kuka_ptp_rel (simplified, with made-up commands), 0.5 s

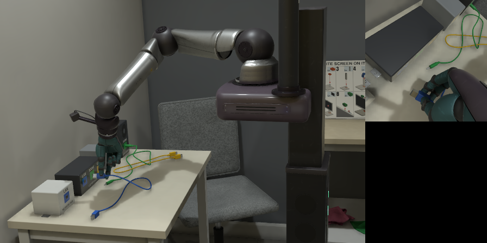R joints 19 88 63 94 75 -74 -24, 529 165 82, 3 37 -93, 30 -89 -35, 3, tips 18 55 117, 22 75 128, 3 71 128, -9 33 68, -20 33 62. Torso joints 844. Base. Camera -227 1430 615, 34 -91 -25, -94 -33 -5

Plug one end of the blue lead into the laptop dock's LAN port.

PTP_REL {A1 22.33, A2 12.16, A3 3.96, A4 1.38, A5 8.76, A6 18.75, A7 -12.90}
GRIP(0.0)
SET_torso({t1 1.2})
